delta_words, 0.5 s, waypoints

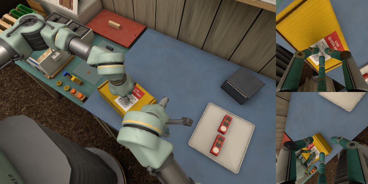R 39 533 192, 21 86 45, -47 50 -73, 54, tips 0 -35 147, 30 17 146, -31 18 147. L -80 632 320, 8 99 7, 72 -11 68, 18, tips 0 17 147, 15 -9 147, -15 -9 146. Base. Camera 1524, -5 88 47, 100 5 0

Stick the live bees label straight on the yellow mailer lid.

R right 1 tipaway 0 close 1t500500500i500500500m500500500 L left 9 down 18 near 9 tipaway 0 open 1t500500500i500500500m500500501 B500500500
